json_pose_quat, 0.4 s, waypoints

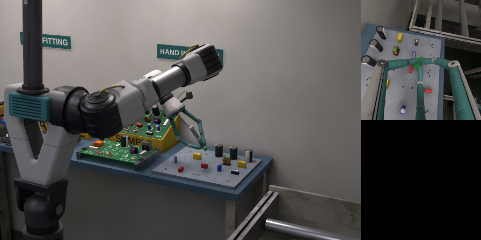R 587 -256 913, 1 -67 -74, -94 24 -23, 8, tips 0 -13 198, 7 2 197, -10 4 198. Base. Camera -1133 -1052 1604, 85 43 -30, 46 -89 0
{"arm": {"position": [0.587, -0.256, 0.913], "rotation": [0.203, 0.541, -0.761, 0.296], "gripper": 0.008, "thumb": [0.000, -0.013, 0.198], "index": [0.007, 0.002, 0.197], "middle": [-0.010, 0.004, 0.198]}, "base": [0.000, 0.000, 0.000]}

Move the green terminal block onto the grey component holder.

{"arm": {"position": [0.547, -0.249, 0.866], "rotation": [0.412, 0.691, -0.548, 0.229], "gripper": 0.004, "thumb": [-0.001, 0.005, 0.191], "index": [0.002, -0.005, 0.195], "middle": [0.007, -0.014, 0.188]}}
